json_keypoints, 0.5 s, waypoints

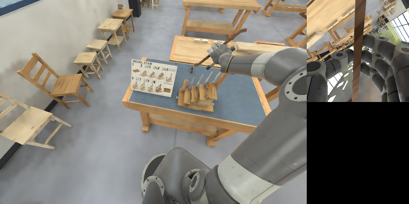R 804 288 442, 85 42 -32, -18 80 58, 8, tips 0 -18 175, 30 14 178, 0 14 178, -30 14 178. Base. Camera -6 200 866, 42 33 -84, 62 -78 0
{"arm": {"points": [702.3, 237.0, 480.4, 806.5, 276.8, 434.1, 801.4, 299.1, 450.3], "thumb": [0.0, -17.5, 175.1], "index": [30.3, 13.9, 177.6], "middle": [0.0, 13.7, 177.8], "ring": [-30.3, 13.7, 177.8]}, "base": [0.0, 0.0, 0.000]}

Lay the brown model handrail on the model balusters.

{"arm": {"points": [632.1, 220.4, 326.1, 742.2, 269.0, 321.8, 736.8, 278.6, 338.5], "thumb": [0.0, 8.4, 163.0], "index": [30.3, -0.1, 171.9], "middle": [0.0, -1.3, 171.7], "ring": [-30.3, -2.3, 170.8]}}
